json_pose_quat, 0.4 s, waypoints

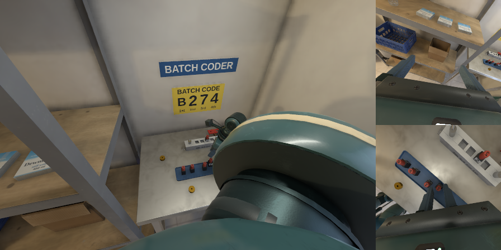R 273 -448 99, 30 9 -95, 29 -96 0, 24. L 282 373 352, 76 -41 -49, -47 -88 2, 110. Base. Head -49 39. Camera 85 -64 596, 51 -59 -63, -75 -66 0
{"right": {"position": [0.273, -0.448, 0.099], "rotation": [0.023, -0.977, -0.143, -0.159], "gripper": 0.024}, "left": {"position": [0.282, 0.373, 0.352], "rotation": [0.129, 0.840, -0.203, 0.486], "gripper": 0.110}, "base": [0.000, 0.000, 0.000], "head": [-0.853, 0.680]}

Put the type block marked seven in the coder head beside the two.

{"right": {"position": [0.269, -0.446, 0.051], "rotation": [0.028, -0.972, -0.173, -0.158]}, "left": {"position": [0.283, 0.373, 0.352]}, "head": [-0.851, 0.680]}
